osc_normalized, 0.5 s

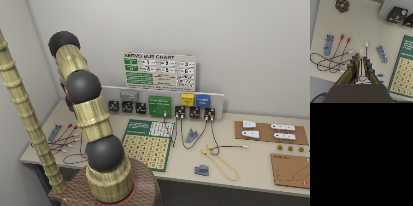R 534 426 167, 17 7 -98, 38 -93 0, 12. Base. Camera -543 -373 1264, 74 24 -63, 27 -96 -5

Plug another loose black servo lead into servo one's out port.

[-0.149, -0.102, 0.732, -0.004, 0.013, 0.075, 1.00, 0.000, 0.000, 0.000]
